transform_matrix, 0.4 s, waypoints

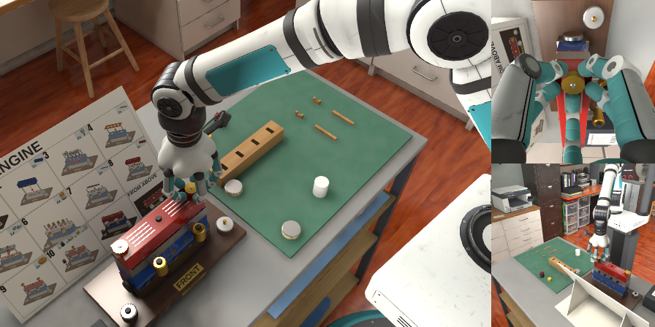R 527 302 186, 0 0 -100, -68 73 1, 31, tips 0 -23 147, 22 -8 147, 14 19 146, -14 19 147, -22 -7 147. Base. Camera 43 588 951, 47 -41 -78, -65 -76 1
matrix: -0.733 -0.680 -0.005 0.527 -0.680 0.733 0.004 0.302 0.001 0.006 -1.000 0.186; gripper: 0.031; thumb: 0.000 -0.023 0.147; index: 0.022 -0.008 0.147; middle: 0.014 0.019 0.146; ring: -0.014 0.019 0.147; little: -0.022 -0.007 0.147
base: 0.000 0.000 0.000

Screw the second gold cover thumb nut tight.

matrix: 0.022 -1.000 0.004 0.527 -1.000 -0.022 0.005 0.302 -0.005 -0.004 -1.000 0.187; gripper: 0.022; thumb: 0.000 -0.017 0.147; index: 0.016 -0.006 0.146; middle: 0.012 0.016 0.146; ring: -0.011 0.015 0.147; little: -0.017 -0.005 0.147
